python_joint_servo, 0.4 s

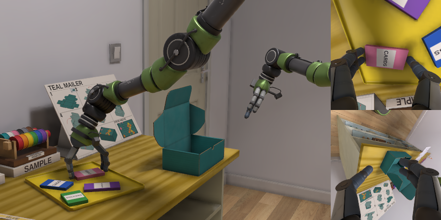R joints 7 8 92 17 -80 -141, 527 -152 156, -16 66 -73, -75 40 53, 59, tips 0 -39 146, 12 38 147, -12 38 147. L joints 25 34 35 -39 -58 -97, 579 503 24, 0 -6 -100, 1 100 -6, 93, tips 0 55 146, 12 -55 148, -12 -55 147. Torso joints 801. Base. Camera -614 987 478, 82 -54 -20, -55 -84 1
right.servo_j([0.120, 0.136, 1.605, 0.301, -1.402, -2.453])
right.gripper.move(0.059)
right.move_thumb(0.000, -0.039, 0.146)
right.move_index(0.012, 0.038, 0.147)
right.move_middle(-0.012, 0.038, 0.147)
left.servo_j([0.428, 0.589, 0.606, -0.684, -1.008, -1.688])
left.gripper.move(0.093)
left.move_thumb(0.000, 0.055, 0.146)
left.move_index(0.012, -0.055, 0.148)
left.move_middle(-0.012, -0.055, 0.147)
torso.move(0.801)
base.move(0.000, 0.000, 0.000)

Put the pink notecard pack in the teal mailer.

right.servo_j([0.120, 0.134, 1.608, 0.301, -1.403, -2.453])
right.gripper.move(0.060)
left.servo_j([0.391, 0.540, 0.674, -0.749, -1.037, -1.634])
left.gripper.move(0.102)
left.move_thumb(0.000, 0.060, 0.145)
left.move_index(0.012, -0.057, 0.147)
left.move_middle(-0.012, -0.058, 0.146)
